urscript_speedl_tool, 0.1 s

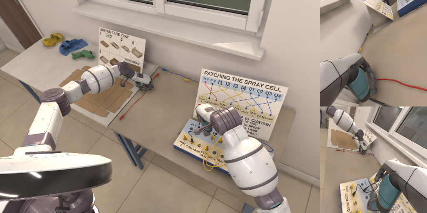R 76 855 545, -8 100 6, -20 -8 98, 20, tips 24 30 133, 25 86 135, 9 55 93. L -245 1083 1013, -1 99 14, -100 0 -7, 0, tips 25 -49 135, 28 -65 136, 9 -54 93. Base. Camera 1084, -11 78 62, 99 14 0

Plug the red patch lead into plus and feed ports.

speedl(in_tool([0.000, 0.000, 0.000, 0.00, 0.00, 0.00]), a=5) # right
rq_move(212) # right
set_thumb([0.000, 0.000, 0.000]) # right
set_index([0.000, 0.000, 0.000]) # right
set_middle([0.000, 0.000, 0.000]) # right
speedl(in_tool([-0.004, -0.011, -0.078, 0.00, 0.00, 0.00]), a=5) # left
rq_move(255) # left
set_thumb([0.003, 0.011, -0.011]) # left
set_index([0.000, 0.000, 0.000]) # left
set_middle([0.000, 0.000, 0.000]) # left
set_base([0.000, 0.000, 0.00])
